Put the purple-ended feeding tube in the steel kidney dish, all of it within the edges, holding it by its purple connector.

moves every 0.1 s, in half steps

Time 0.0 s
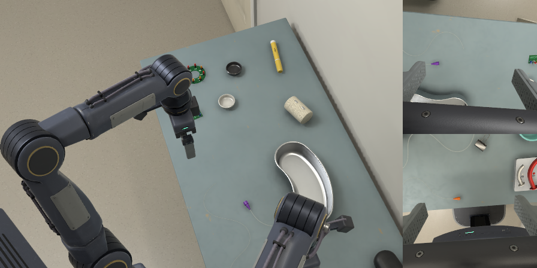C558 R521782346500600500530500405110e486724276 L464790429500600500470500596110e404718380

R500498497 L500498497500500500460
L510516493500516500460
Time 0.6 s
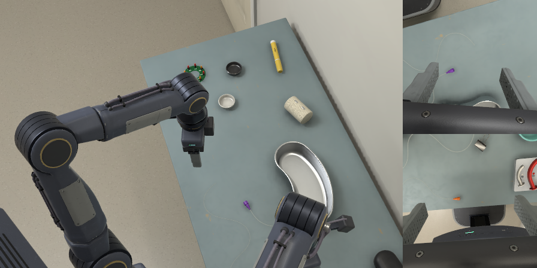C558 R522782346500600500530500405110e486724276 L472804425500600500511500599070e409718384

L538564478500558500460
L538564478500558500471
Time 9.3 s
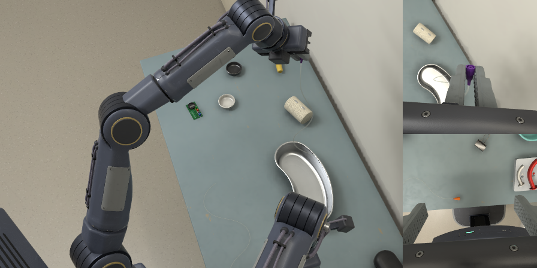C558 R522782346500600500530500405110e486724276 L534752453548583527586461467010e441730402

hold
hold
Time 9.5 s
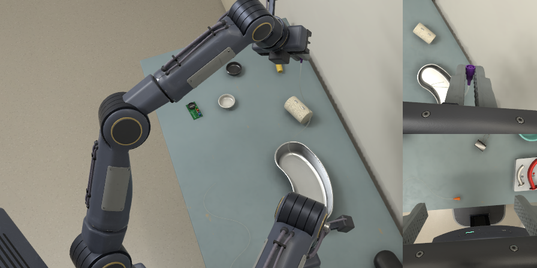C558 R522782346500600500530500405110e486724276 L534752453548583527586461467010e441730402

hold
hold
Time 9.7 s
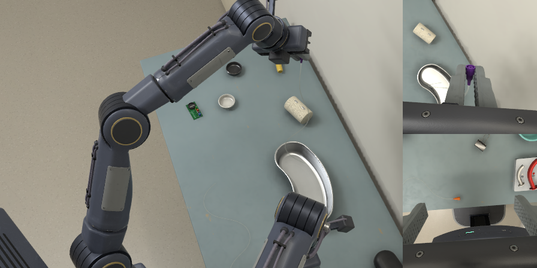C558 R522782346500600500530500405110e486724276 L534752453548583527586461467010e441730402

hold
hold
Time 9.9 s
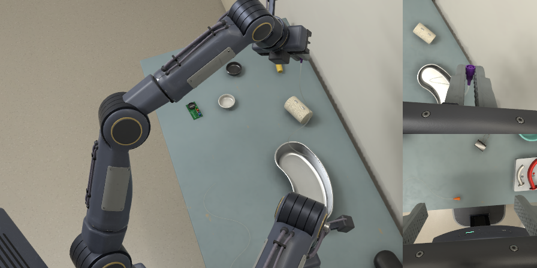C558 R522782346500600500530500405110e486724276 L534752453548583527586461467010e441730402

hold
hold
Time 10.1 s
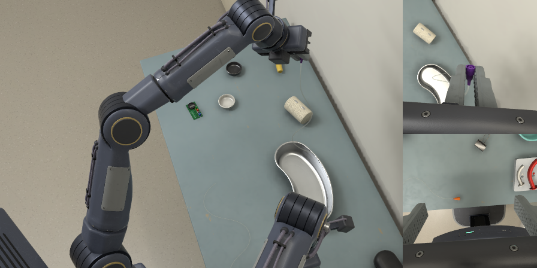C558 R522782346500600500530500405110e486724276 L534752453548583527586461467010e441730402

hold
hold
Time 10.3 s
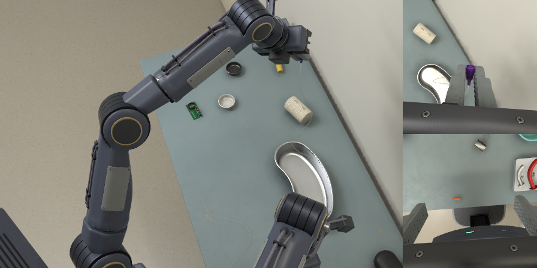C558 R522782346500600500530500405110e486724276 L534752453548583527586461467010e441730402

hold
hold
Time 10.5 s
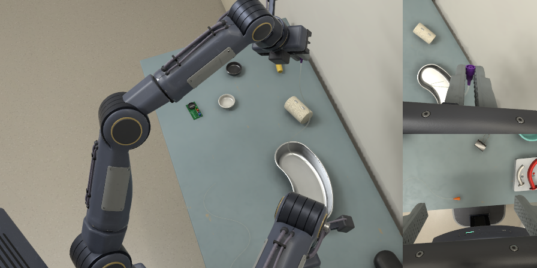C558 R522782346500600500530500405110e486724276 L534752453548583527586461467010e441730402

hold
hold
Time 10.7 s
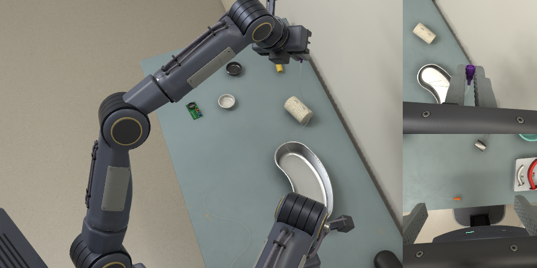C558 R522782346500600500530500405110e486724276 L534752453548583527586461467010e441730402

hold
hold
